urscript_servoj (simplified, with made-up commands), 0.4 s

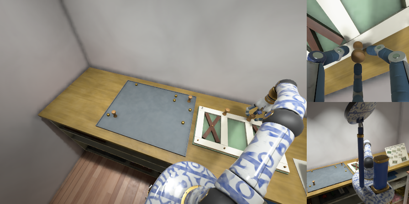R joints 29 69 10 38 -10 73 -51, 642 -275 86, -1 1 -100, 87 49 0, 39, tips 0 -28 147, 24 14 146, -24 14 146. Torso joints 574. Base. Camera 12 176 773, 60 21 -78, 33 -94 0
servoj([0.5038, 1.2106, 0.1829, 0.6707, -0.1690, 1.2815, -0.8945])
rq_move(185)
set_thumb([0.000, -0.028, 0.147])
set_index([0.024, 0.014, 0.146])
set_middle([-0.024, 0.014, 0.146])
set_torso([0.574])
set_base([0.000, 0.000, 0.0000])

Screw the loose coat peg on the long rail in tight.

servoj([0.5394, 1.2320, 0.3089, 0.6479, -0.2937, 1.3052, -1.7447])
rq_move(190)
set_thumb([0.000, -0.025, 0.147])
set_index([0.022, 0.013, 0.146])
set_middle([-0.022, 0.013, 0.146])
